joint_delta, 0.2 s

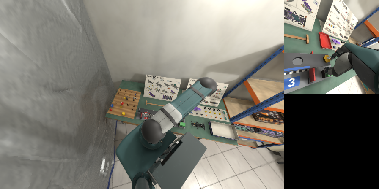R joints 95 68 124 -49 0, 40 -409 124, 0 0 -100, -9 -100 0, 18, tips 16 25 124, 16 73 126, 7 44 74. Torso joints 910. Base. Camera -1 122 1053, 45 -38 -81, -65 -76 0

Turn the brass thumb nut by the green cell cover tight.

R505495454552504498t500500500i499495499 B500500500
